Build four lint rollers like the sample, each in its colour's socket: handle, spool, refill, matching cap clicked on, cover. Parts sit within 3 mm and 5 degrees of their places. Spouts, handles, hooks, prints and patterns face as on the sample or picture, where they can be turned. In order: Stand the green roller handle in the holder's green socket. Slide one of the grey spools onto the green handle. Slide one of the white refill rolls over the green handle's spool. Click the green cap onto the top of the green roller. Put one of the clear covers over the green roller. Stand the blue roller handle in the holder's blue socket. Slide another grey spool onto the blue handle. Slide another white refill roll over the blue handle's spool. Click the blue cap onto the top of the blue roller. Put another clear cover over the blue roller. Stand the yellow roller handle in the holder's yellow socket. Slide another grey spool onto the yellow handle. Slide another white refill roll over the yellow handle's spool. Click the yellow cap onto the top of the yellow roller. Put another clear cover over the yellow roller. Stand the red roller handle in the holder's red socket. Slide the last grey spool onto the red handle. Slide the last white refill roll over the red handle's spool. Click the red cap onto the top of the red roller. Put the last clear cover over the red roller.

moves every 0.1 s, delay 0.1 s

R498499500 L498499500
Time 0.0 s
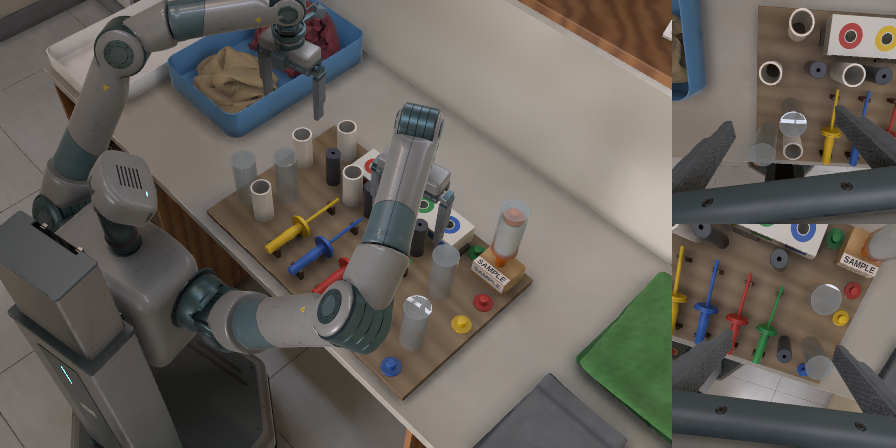C552 R536797478500600500582500443128e507762405 L477797561500600500582500443128e394748552

R499497500 L499498500
R499493500e501495501 L499494500e502496500
R499487500e501489501 L499488499e502489500
R498481499e501482500 L498481499e501482500
R498475499e501478501 L498475499e502479500
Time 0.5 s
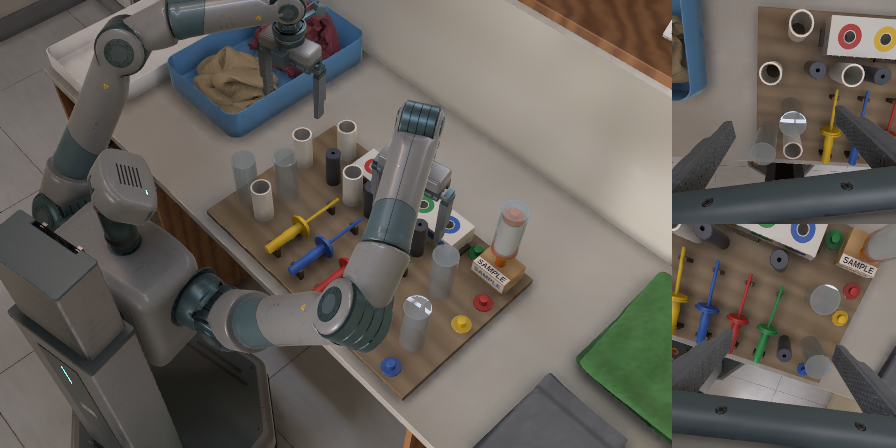C552 R536795478499600500582500443128e507760405 L477795561500600500582500442128e394747552

R498470500e500474502 L498470500e503477500
R498468500e500473503 L498468500e504477500
R498471500e500474502 L498471500e503477500
R499474499e501475501 L498474500e503477500
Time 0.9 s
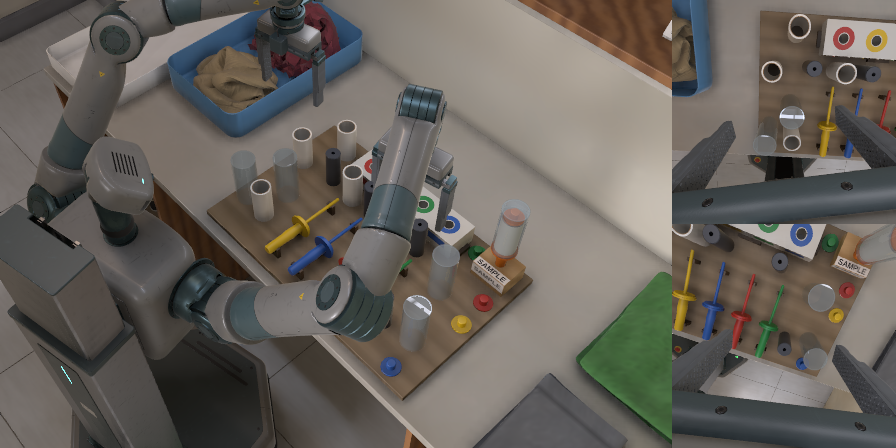C552 R536786478500600500582500443128e507751406 L477785561500600500582500443128e394738552

R499474499e501475501 L499475499e503477500
R499474500e501475501 L499474499e503476500
R498473500e501475501 L499473500e503476500
R498474500e502475501 L498475500e502476500
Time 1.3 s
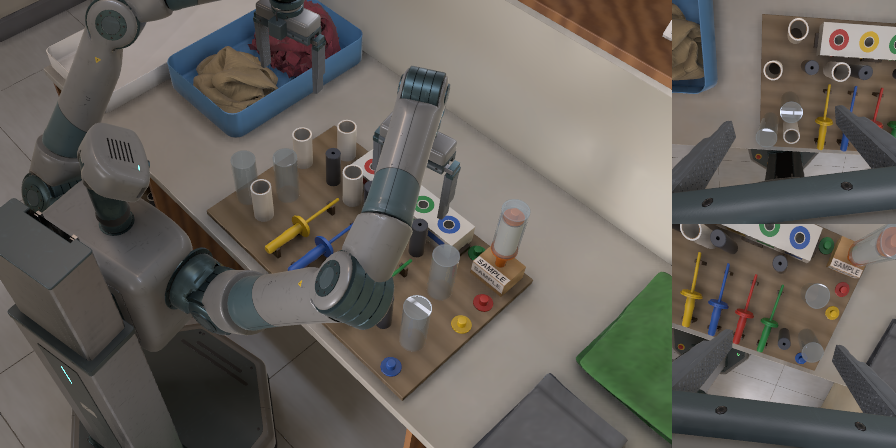C552 R536776478499600500582500443128e506742406 L477776561500600500582500442128e395729552

R498474500e501476501 L498475500e502476500
R498475500e501476501 L498475500e502477500
R498474500e501476501 L498474500e502477500
R498474499e501476501 L498474500e502477501
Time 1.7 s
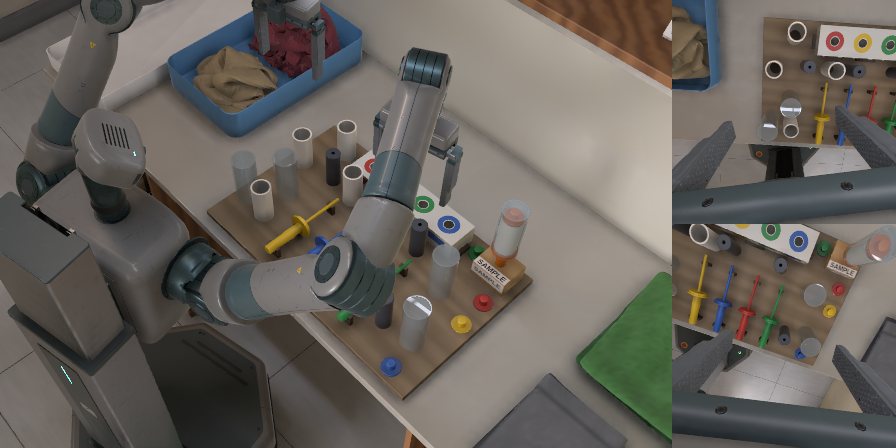C552 R536767478500600500582500443128e506733406 L477767561500600500582500442128e395720551

R499475499e502476500 L498475499e502477501
R499475499e502476500 L498475499e502477501
R498475500e501476501 L499475499e503477500
R498475500e501476501 L499475500e503477500
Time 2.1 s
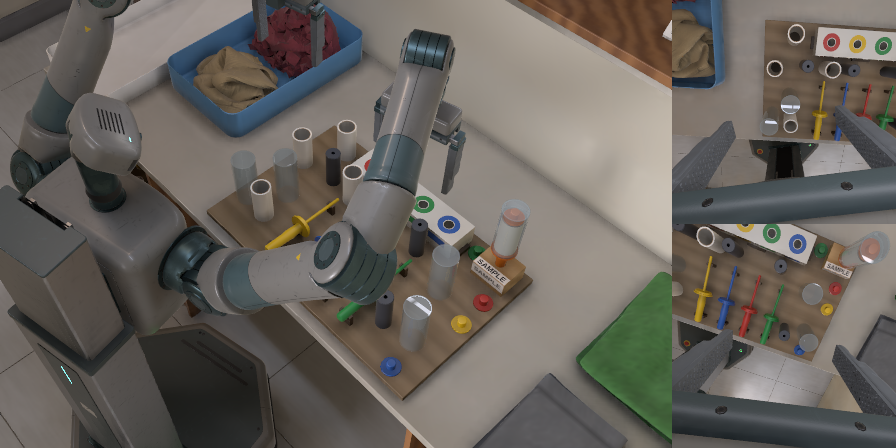C552 R536758478500600500582500443128e506724406 L477758561500600500582500443128e394711552

R498475500e501476501 L498476500e502477500
R498478500e502477500 L498479500e501476501
R498483500e503481499 L498483500e500478501
R498489500e503488499 L498489500e501486501
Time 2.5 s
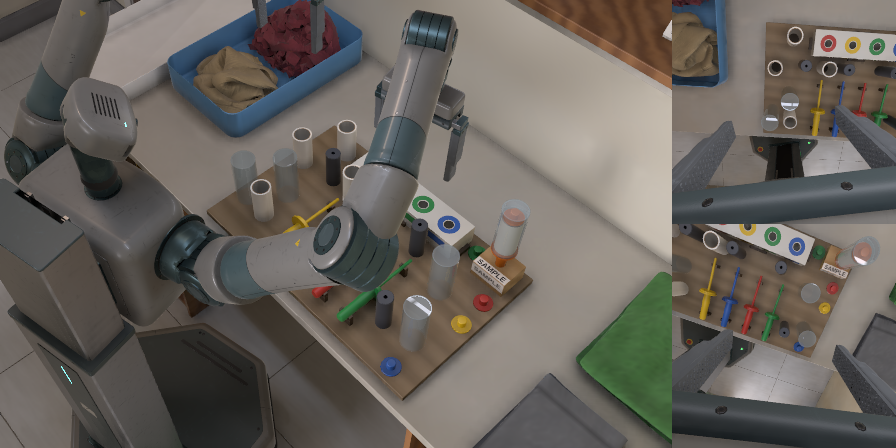C552 R536750478500600500582500443128e506715406 L477749561500600500582500442128e394702552

hold
hold
R499498500
hold
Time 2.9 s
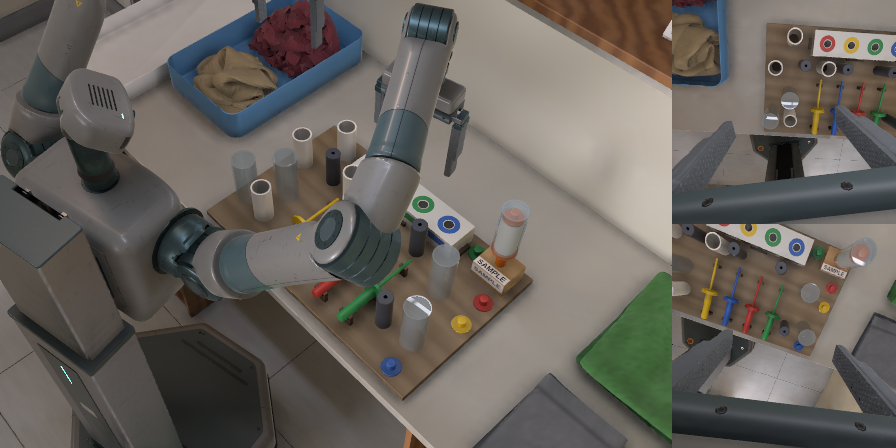C552 R536748478500600500582500443128e507712405 L477747561500600500582500442128e394698552

hold
hold
L498499499 B498496499
B496488496
B493479494
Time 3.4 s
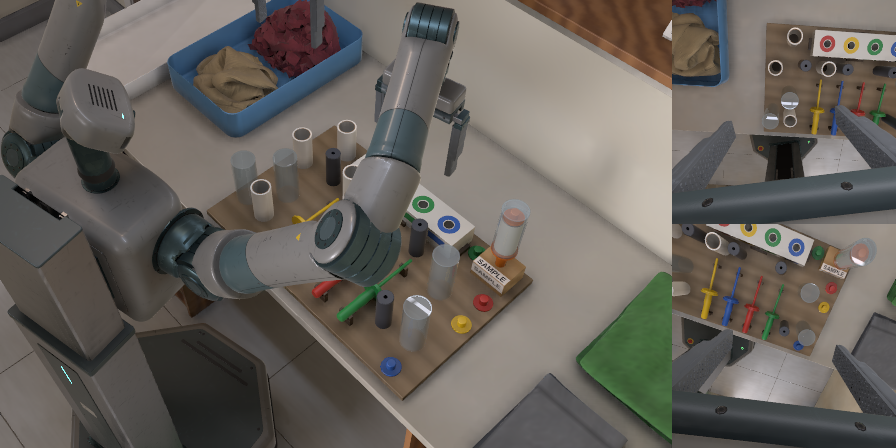C552 R536747478500600499582500443128e507712404 L477747561500600500582500442128e394698551

B490471492
B487464489
B484457487
B482452485
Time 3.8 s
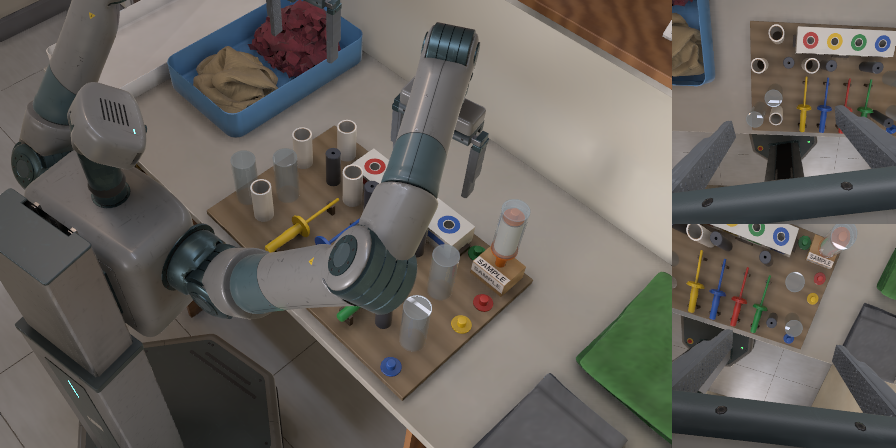C552 R543747464500600499580500440128e513712391 L487747548500600500580500440128e404698540

B481447484
B479443483
B478440482
R498499499 B477438481
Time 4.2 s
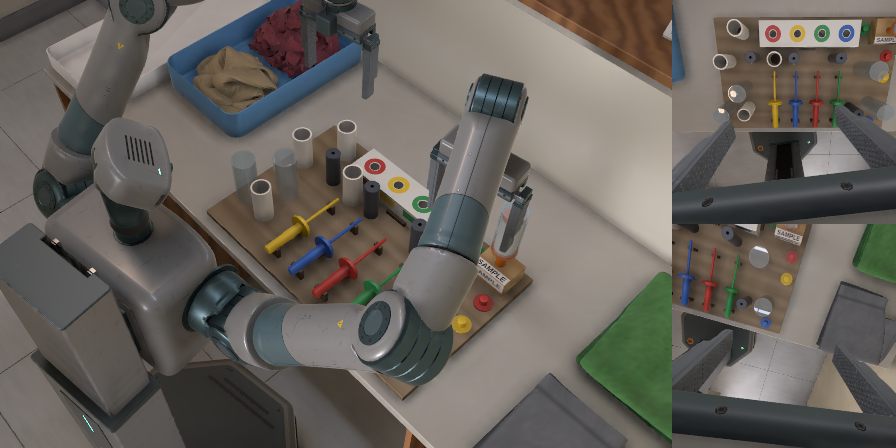C552 R557747435500600500577500437128e523712364 L504747523500600500577500437128e421698519

B477438481
B477438481
B478440482
B479443483
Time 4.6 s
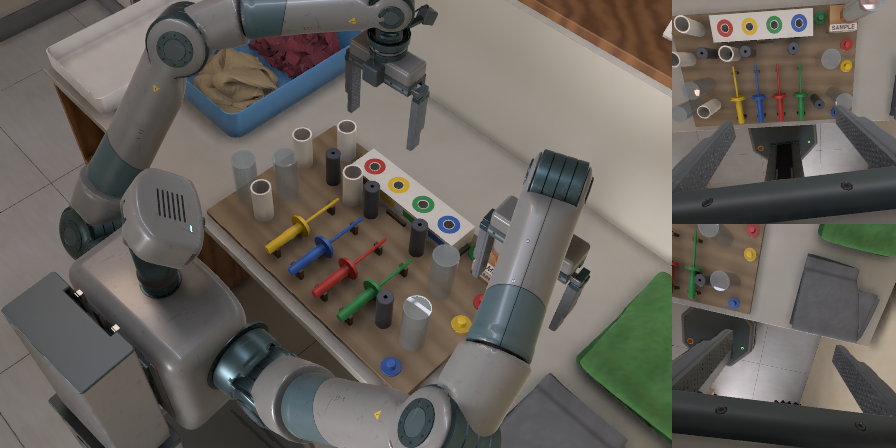C552 R571748401499600500574500432128e533712332 L524747491500600500573500432128e440698493

B481447484
B483452485
B484457487
B487464489
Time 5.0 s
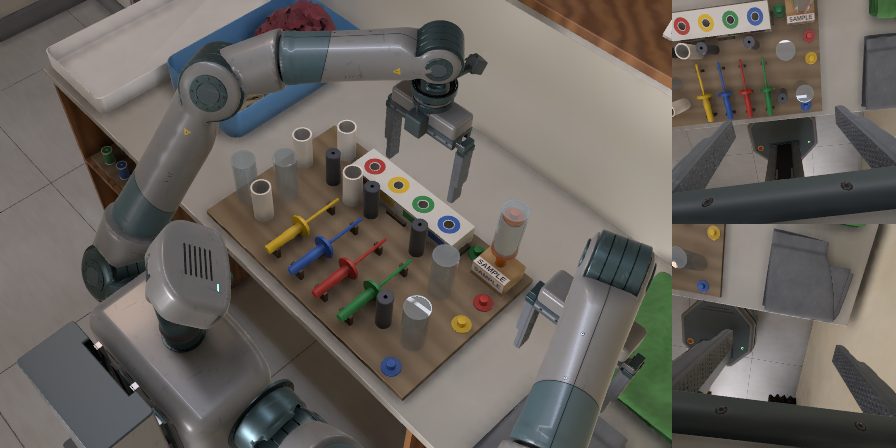C552 R582748370499600500570500429128e540712304 L539747463500600500570500429128e456698469

B490471491
B493479493
B495488496
hold
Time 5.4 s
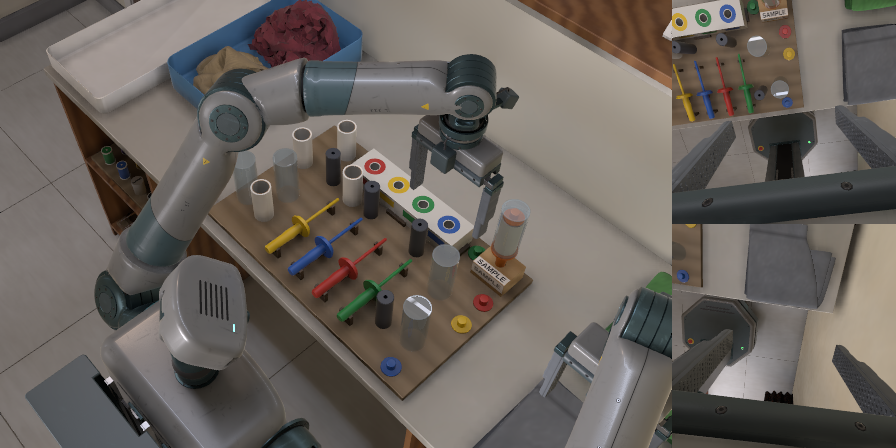C552 R587748353499600500568500427128e544712288 L547747447500600500568501427128e464698456

hold
hold
hold
hold
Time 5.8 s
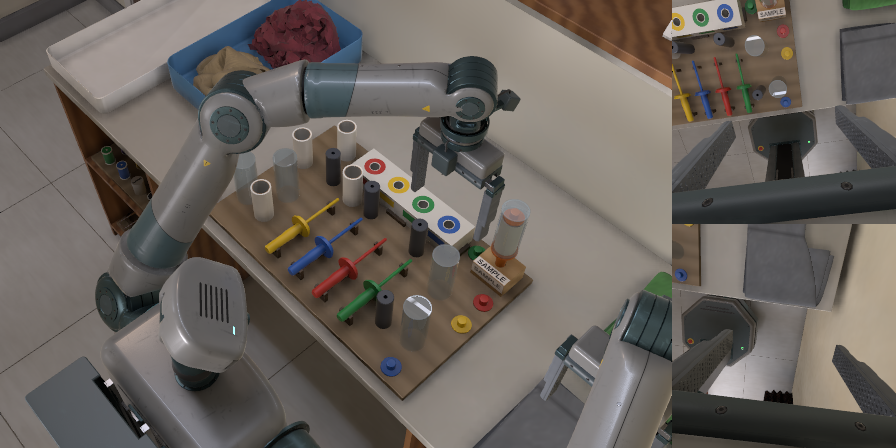C552 R587747353500600500568500427128e544712287 L547747447500600500568500426128e464698455

hold
hold
hold
hold
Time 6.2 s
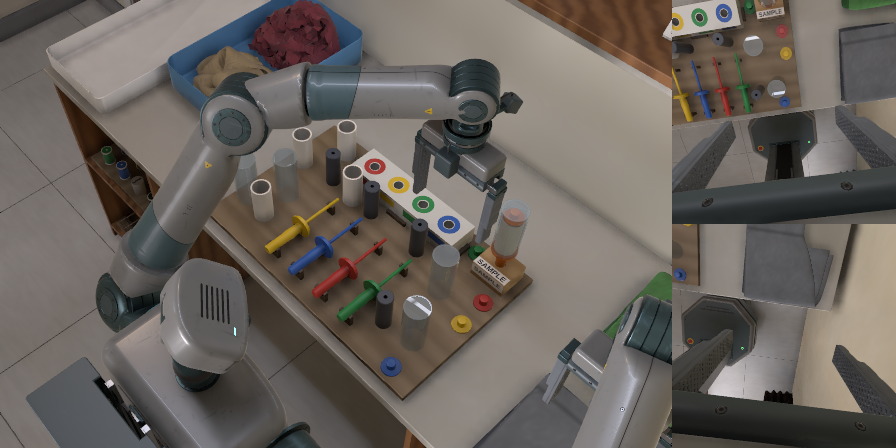C552 R588748352499600500568500426128e544712287 L548747445500600500568500426128e465698454

hold
hold
L498500500500500500460
L496506503500500500460e501503509
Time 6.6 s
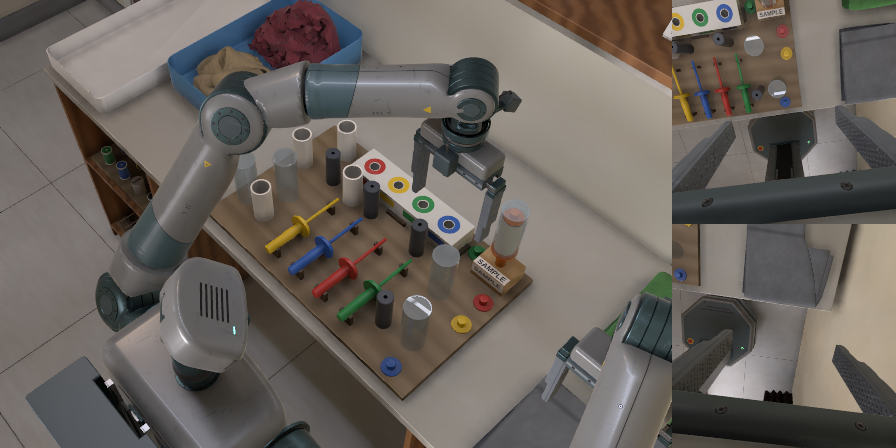C552 R587747352499600500568500427128e544712287 L548747446500600500568500426128e465698454

L494514507500500500460e499505519
L490528514498500501460e495506528
L486541520497500503460e493507532
L483551524496500504474e493509535
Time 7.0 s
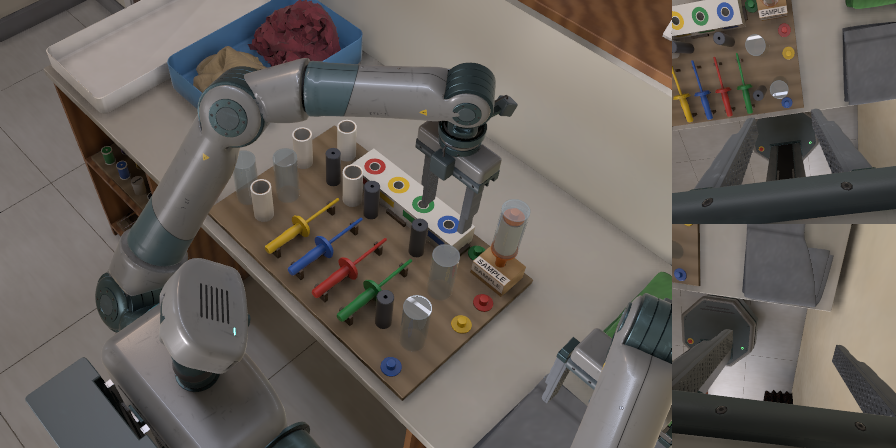C552 R587747352499600500568500427128e544712287 L546752448499600500568500426054e463699460

L481557525495500505500e495512537
L481559525495500505500e497516537
L481559526495500506500e500519537
L481558526495500506500e502521536
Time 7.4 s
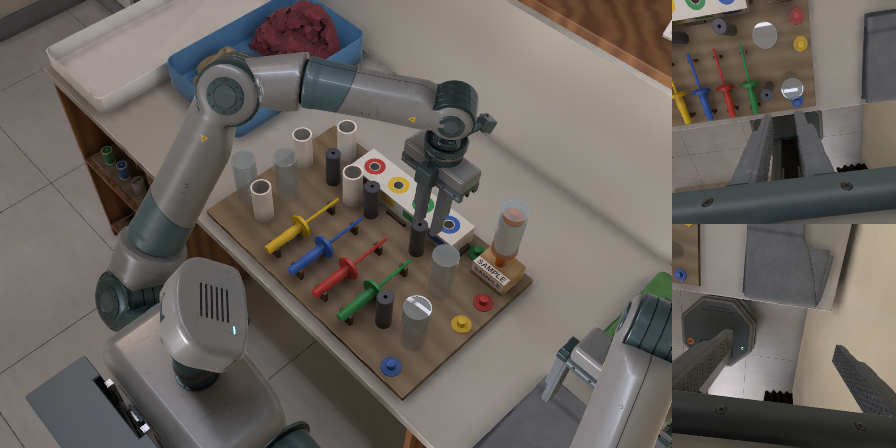C552 R587747352499600500568500427128e544712287 L540772457493600494568500426028e460703473

L481559526495500506500e503528542
L481559525495500506500e504535545
L481560524495500506500e505537542
L483560523494500505500
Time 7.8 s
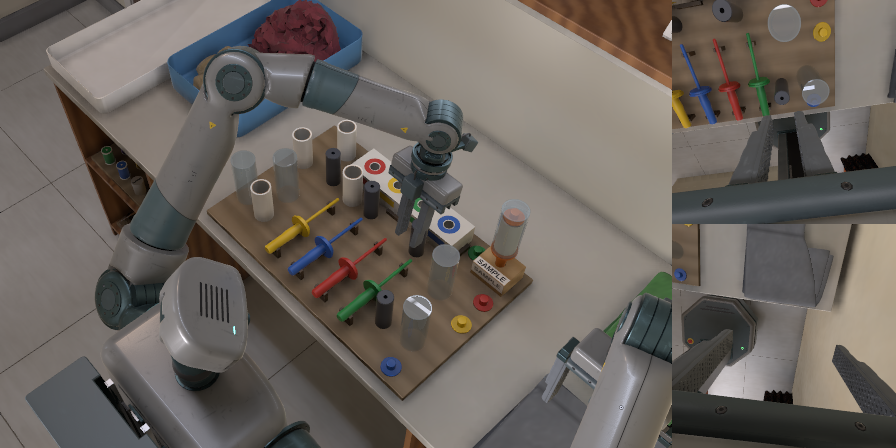C552 R587747352499600500568500427128e544712287 L534794466486598488568500426028e460712488

L483561521495500505500e506543539
L485561519495500505500
L486561517495500506500
L489557513496500504500
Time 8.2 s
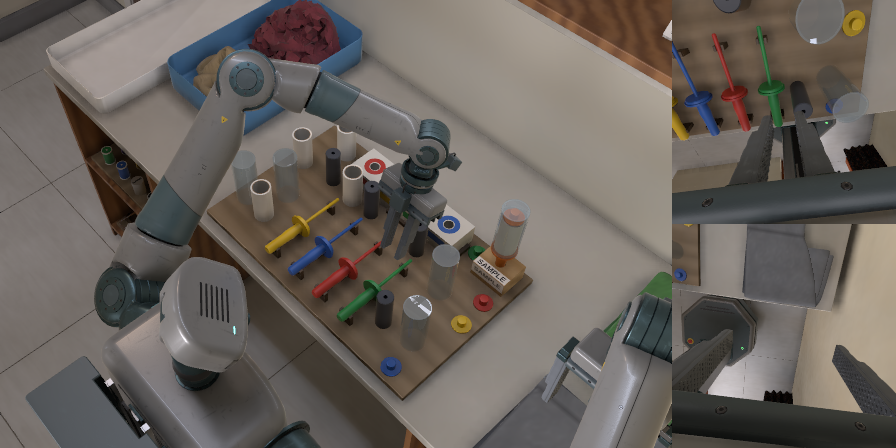C552 R587747352499600500568500427128e544712287 L528816474479596481568500426028e462727502

L492551509497500503500e508541522
L495538505e506532516
L497525502e505522510
L498512501
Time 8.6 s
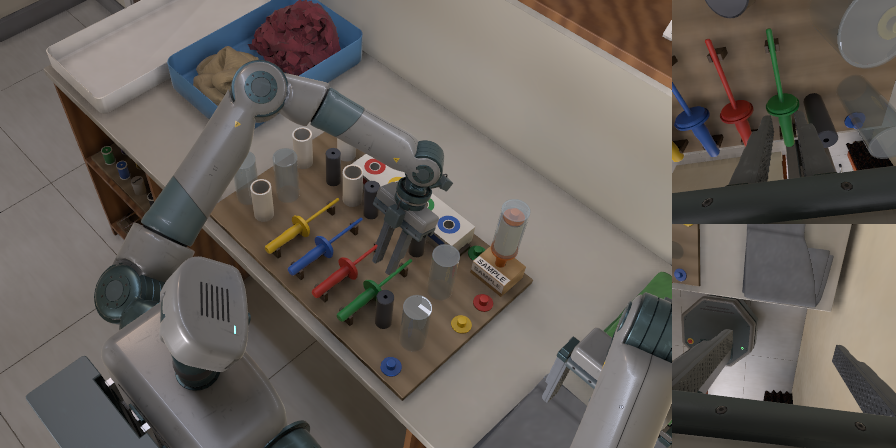C552 R587747352499600500568500427128e544712286 L526835478475594476568500426028e465741510

hold
L499500500
hold
hold
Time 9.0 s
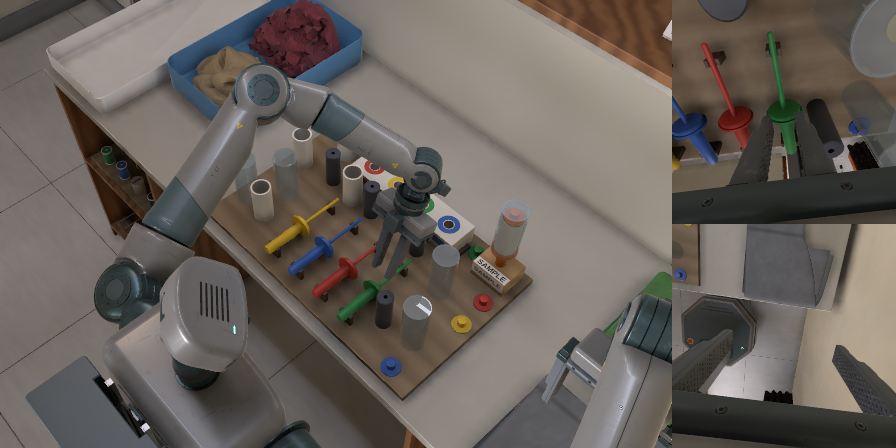C552 R587747352499600500568500427128e544712286 L525839478475594477568500426028e465743511

hold
hold
L498498500
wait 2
L498499500
hold
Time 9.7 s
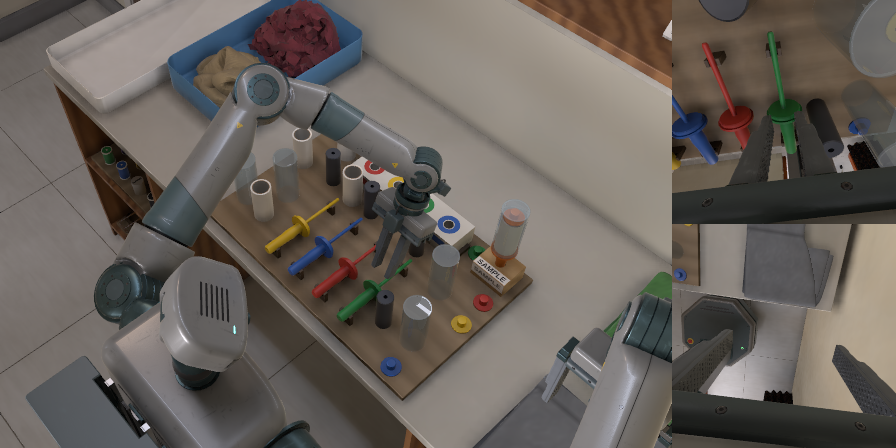C552 R587747352499600500568500427128e544712286 L525838478475594477568500426028e465743511

hold
L499505500500499500500
L499512501
L499523501
L500531501
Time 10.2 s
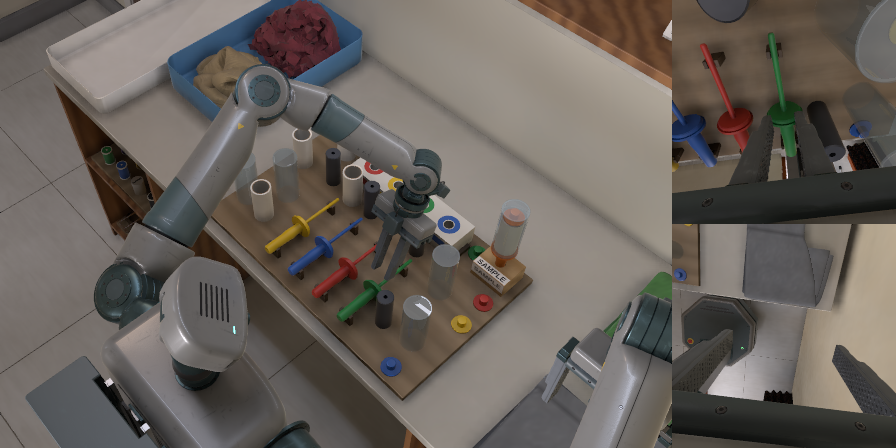C552 R587747352500600500568500427128e544712286 L525841478475594476568500427028e465744512

L500532500e510517501
L499528500e509514500
L499520501501500499500e506510500
L498513500
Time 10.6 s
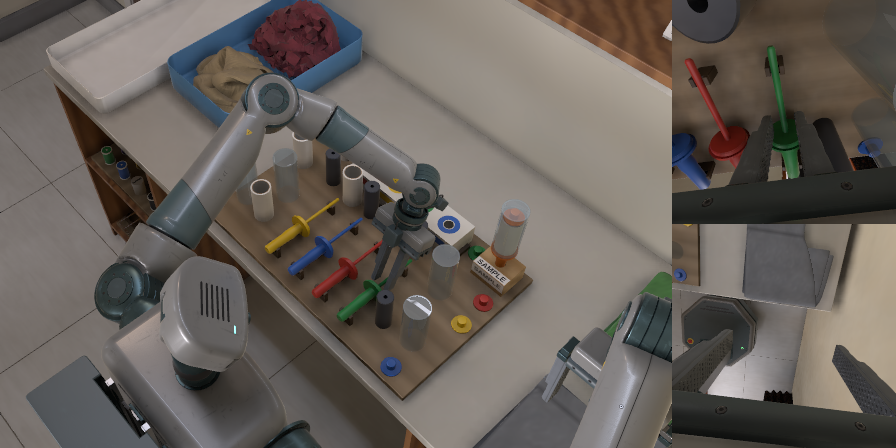C552 R587747352499600500568500427128e544712286 L526852478475594476568500427028e468750512

hold
L498502500
hold
L499500500500500500472
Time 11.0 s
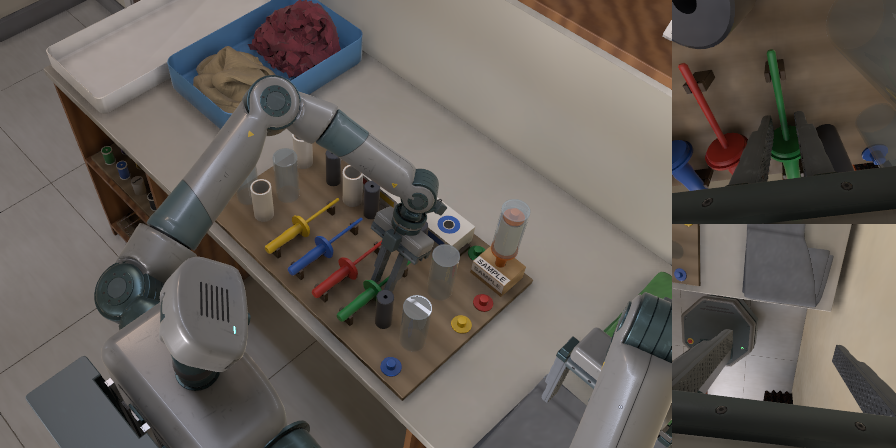C552 R587747352500600500568500427128e544712286 L525855478475594477568500427028e469751513

L499499500
hold
hold
L499498500
L499492500
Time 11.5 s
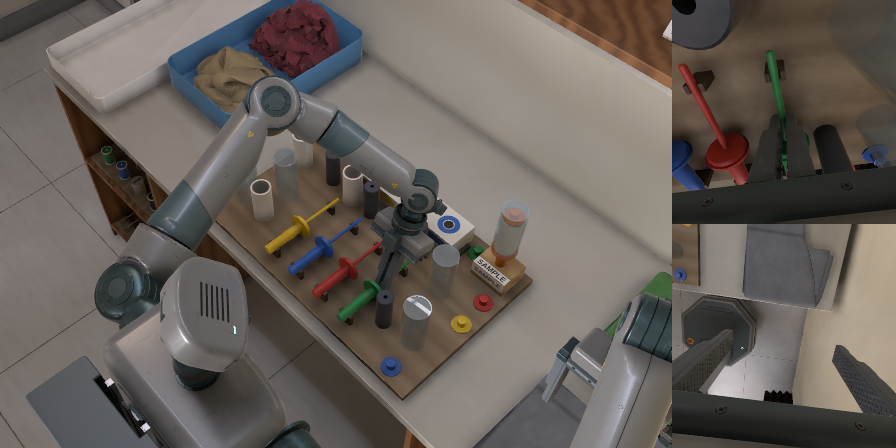C552 R587747352499600500568500427128e544712286 L525855478475594477568500427007e469752513

L499484500
L499470500501500498500
L499459501502501496500e486474497
L500456503505503491500e479467497
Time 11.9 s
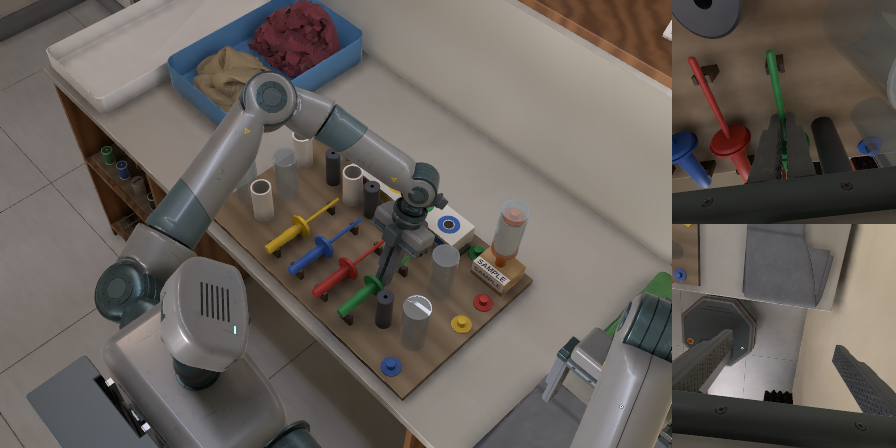C552 R587747352499600500568500427128e544712286 L526848478476595478568500427007e467749513

L502459506507504486500e473464497
L503465508509505483500
L503467510509505482500
L503469512509506481500
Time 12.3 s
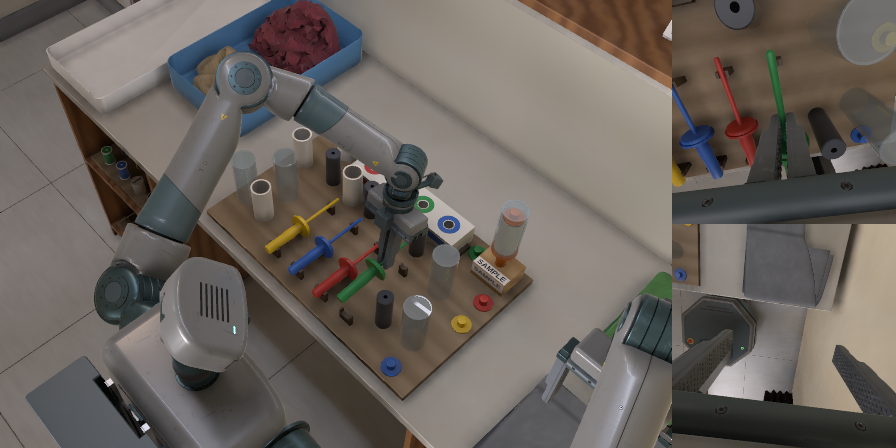C552 R587747352499600500568500427128e544712286 L527834481492599488564496423007e458736511

L503470515509506481500
L503473519510506481500e463479501
L503476523510506481500
L504479526510505481500e463494509
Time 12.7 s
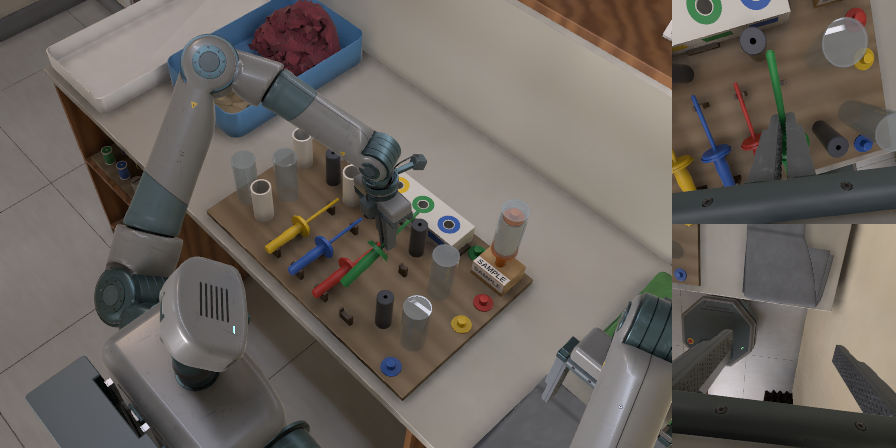C552 R587747352499600500568500427128e544712287 L528824486515599500556491418007e444727512

L507480528510505481500e465505515
L510482529510505481500e469510516
L513483529510506481500e472515517
L515484528510506481500e474521519
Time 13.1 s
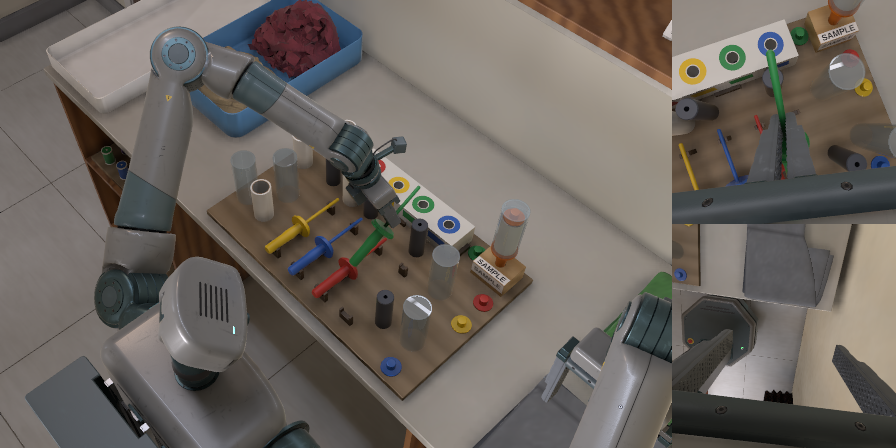C552 R587747352499600500568500427128e544712287 L531817497538592510548489413007e431726516

L516484528510506481500
L517485528510505481500
L517485528510505481500
L518486527510505481500
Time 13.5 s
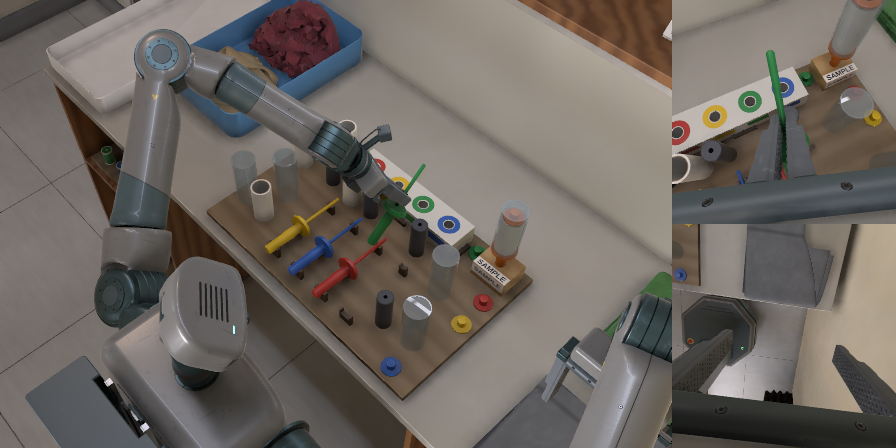C552 R587747352499600500568500427128e544712287 L538812507559579517539490409007e422733522

L518486527510506481500
L518487526510506480500
L518487526510506480500
L518489527510505480500e487543518
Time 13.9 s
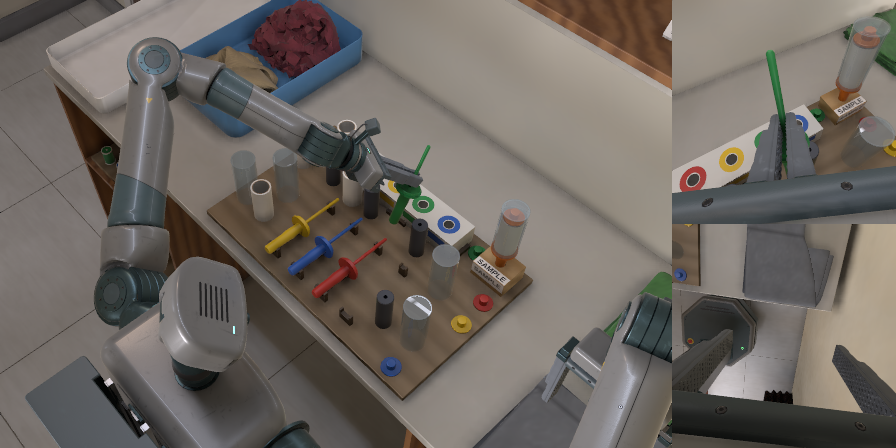C552 R587747352499600500568500427128e544712287 L545807517577560521531494405007e415743528

L518492528510505481500e490546517
L517501527508505484500e493551516
L515510525507504487500e495557515
L509514518e497549511
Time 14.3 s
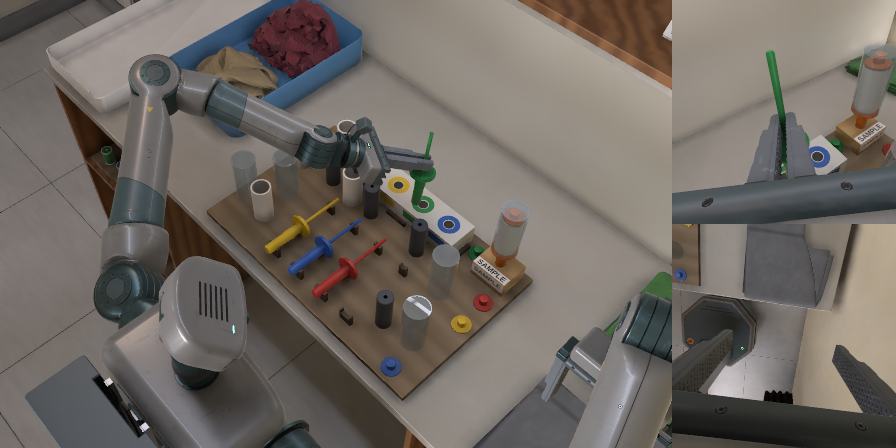C552 R587747352500600500568500427128e544712286 L552806527589540521524499403007e411758534

L504514509
L500508502501500498500
hold
hold
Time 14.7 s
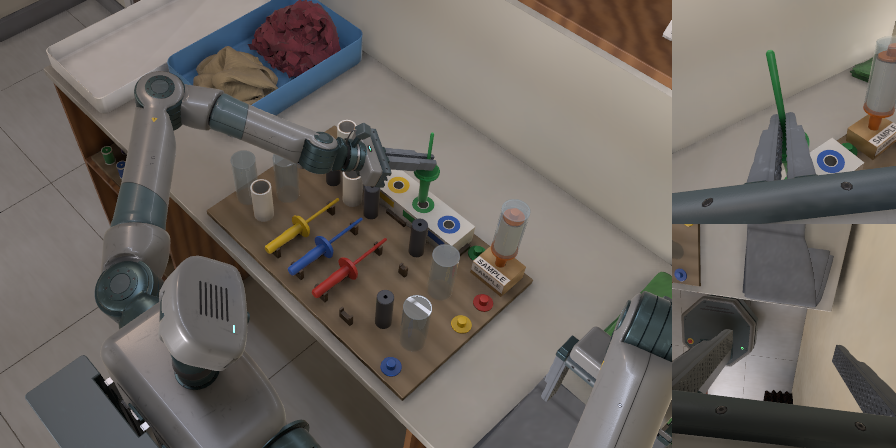C552 R587747352500600500568500427128e544712286 L553811530591534521523500403007e411772536

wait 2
L500501499
L501503499e504510501
L501506499e502515502
L501509499e503519502
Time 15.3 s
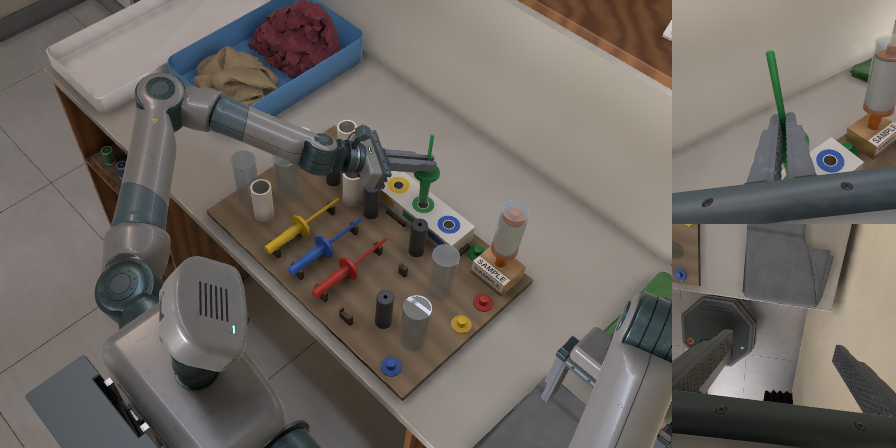C552 R587747352500600500568500427128e544712287 L554811530591534521523500403007e411773537

L500511499
L499512499
L499508500
hold
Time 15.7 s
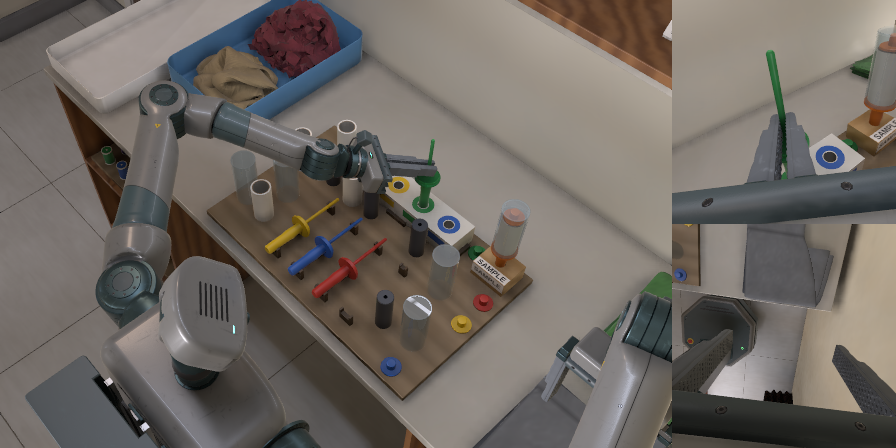C552 R587747352500600500568500427128e544712287 L554816530591534521523500403007e411779537

hold
L499499499
hold
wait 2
L499504500e499510501
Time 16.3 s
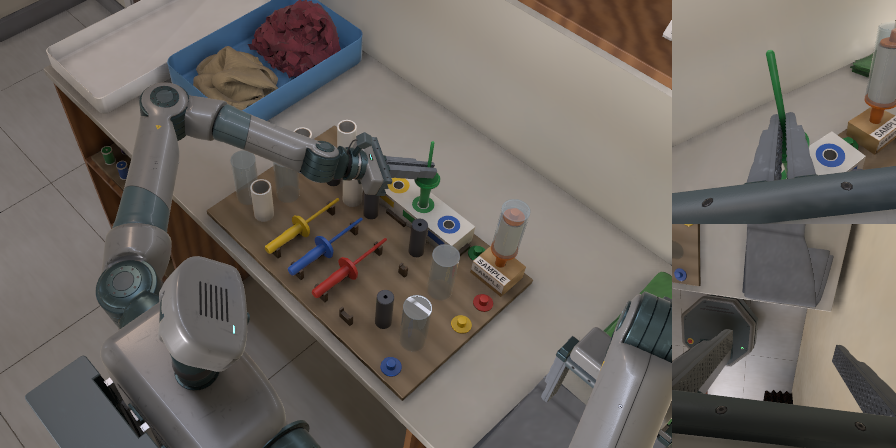C552 R587747352500600500568500427128e544712287 L554817530591534521523500403007e411780537

L499509500e500518501
Re501499502 L499517500e500526501
Re501499502 L499521500e500530500
L499519500e499528500
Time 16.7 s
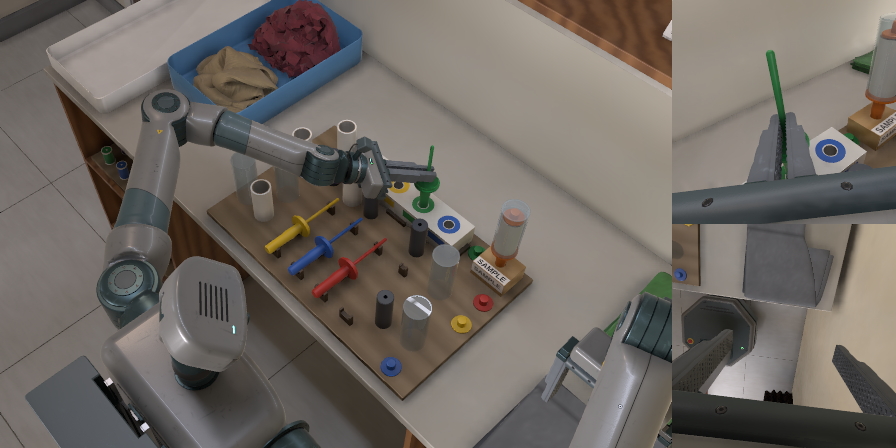C552 R587747352499600500568500427128e544712286 L554821530591535521522500403007e411785538

L499513500500500499500e501522499
L499506500
hold
L499500500
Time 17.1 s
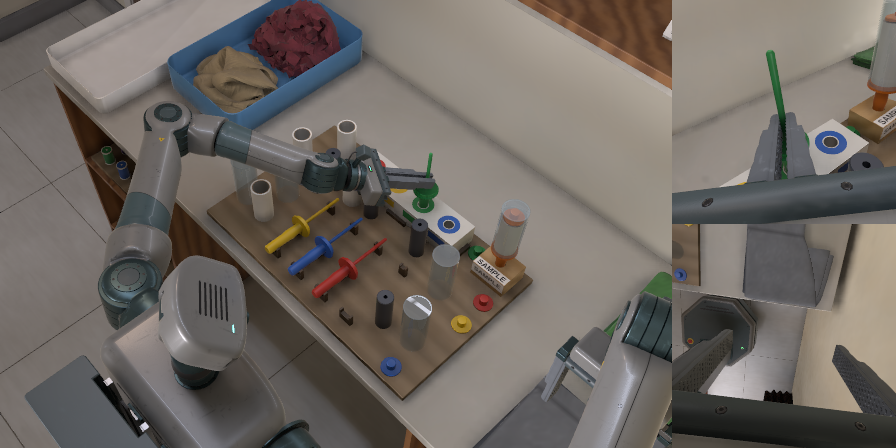C552 R587747352500600500568500427128e544712286 L554825530592534521523500403007e411793537

hold
hold
L499500500500500500518
Le500504500
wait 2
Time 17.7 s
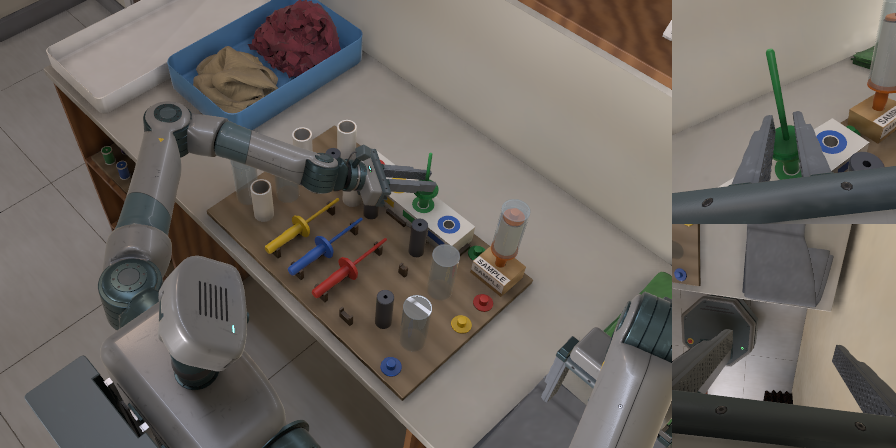C552 R587747352500600500568500427128e544712286 L554826530592534521522500403025e411794537

L496497498e497504500
L490496497e494506499
L483495495499499501500
L475494492498498503500
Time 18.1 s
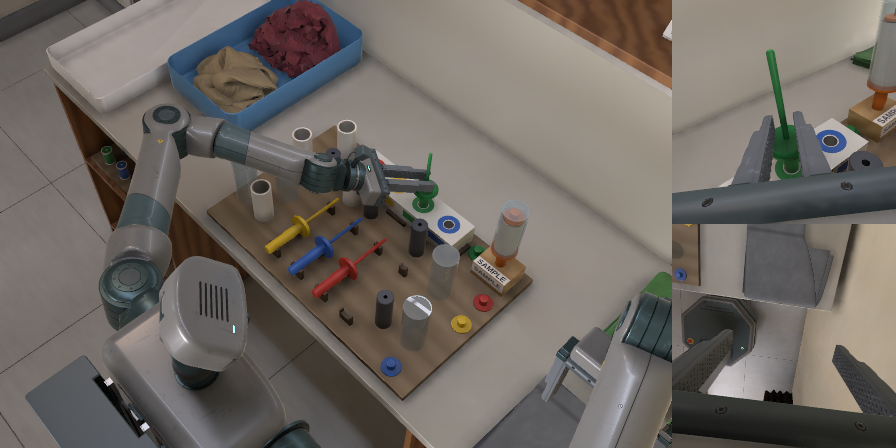C552 R587747352499600500568500427128e544712286 L553825530592534521523500403025e409795537

L476494490497495507500
L482496487494493512500
L491498485492491515500
L496500484491490517500
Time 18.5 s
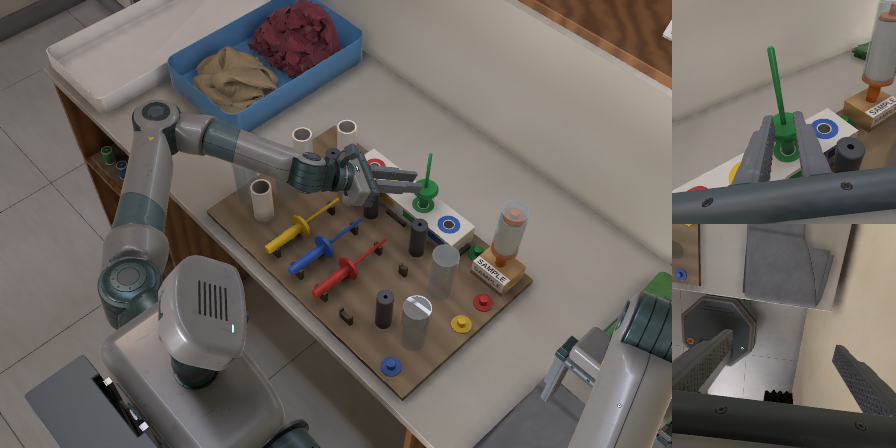C552 R587747352500600500568500427128e544712286 L545824527588542525528498404025e406791537

L499501485491490518528
L500500485491490517500
L501500485492490517500
L501501484492489517500
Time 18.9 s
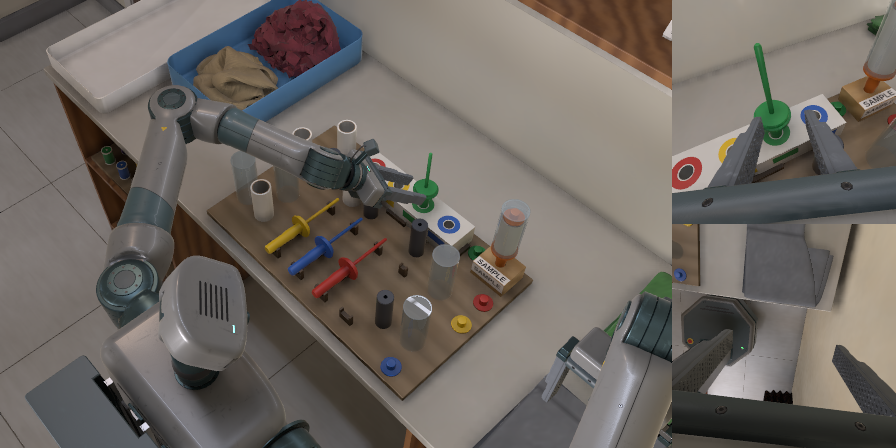C552 R587747352500600500568500427128e544712286 L545824521573562528540494409053e418781537

L502501484491489517500
L502500484491490517500
L502499485491490517500e541476486
L501500484492490517500
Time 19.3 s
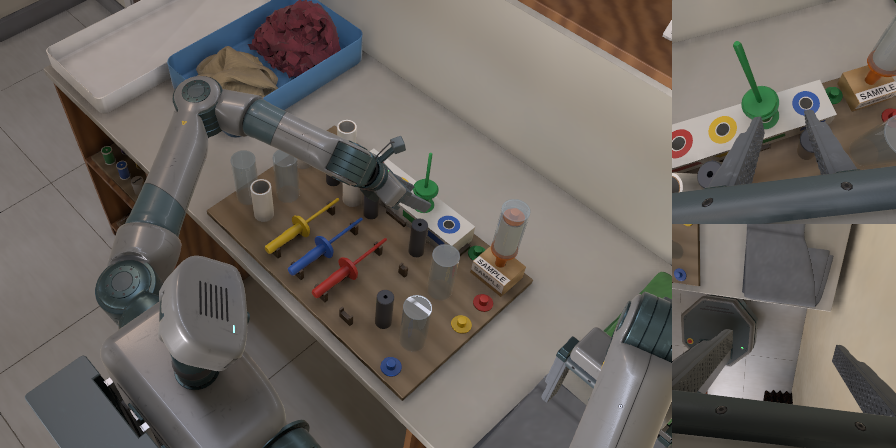C552 R587747352500600500568500427128e544712286 L546825516555578529553494415053e433772534

L502501484492490516500
L502502482492490516500
L502505484493491514500
L502507488495494509500
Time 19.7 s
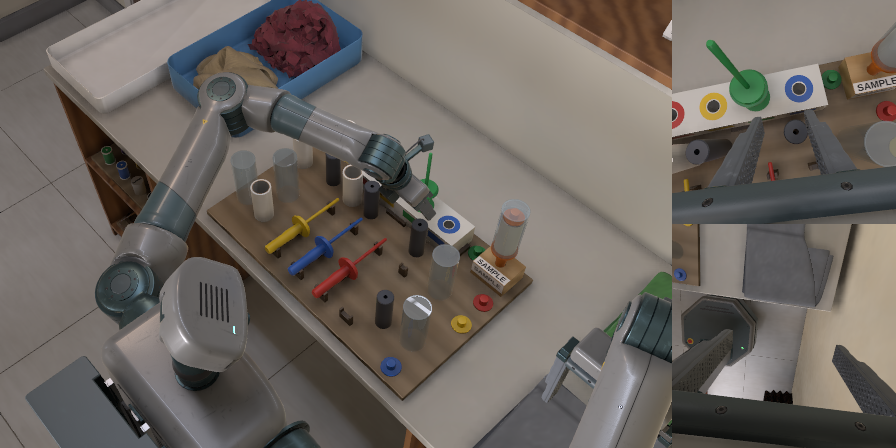C552 R587747352500600500568500427128e544712287 L547825510534591526564498423053e447766529

L501508494
L499505498
hold
hold
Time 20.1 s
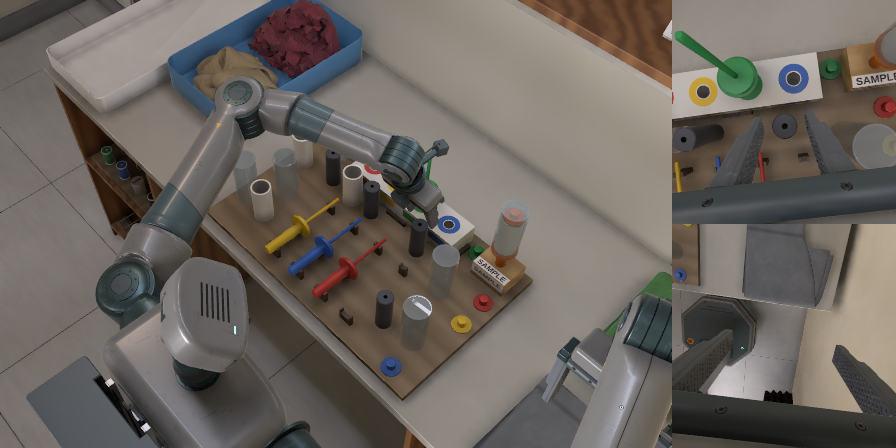C552 R587747352499600500568500427128e544712287 L548828507525594523568500427053e453766526

hold
L499504500
L499510500
L498519500
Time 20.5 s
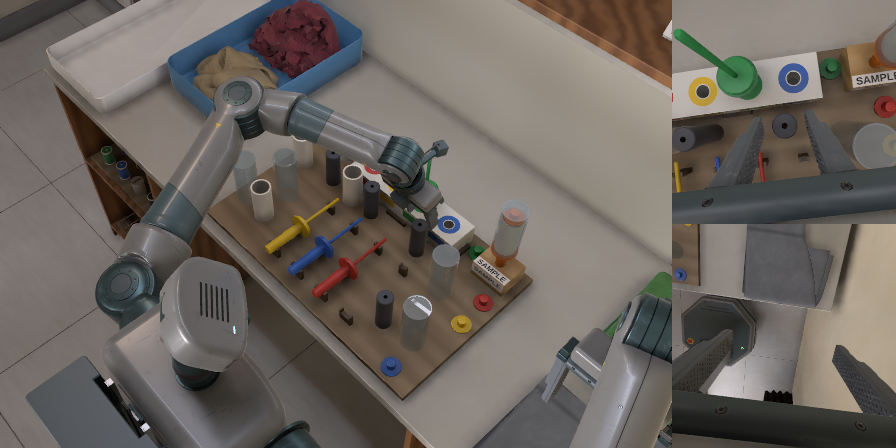C552 R587747352499600500568500427128e544712287 L548828507525594523568500427053e454766526

L498526500
L499527500
L499523500
L499516500
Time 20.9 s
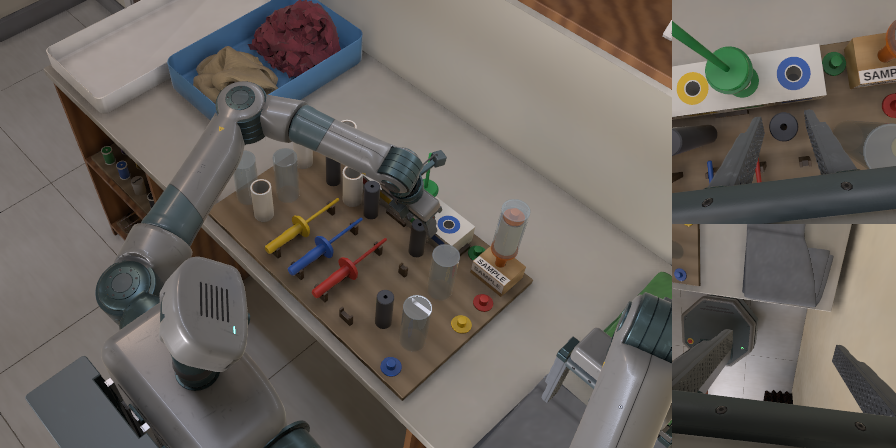C552 R587747352499600500568500427128e544712287 L548837507525594523568500427053e454771527

L499510500
L498505500
L498502500
hold
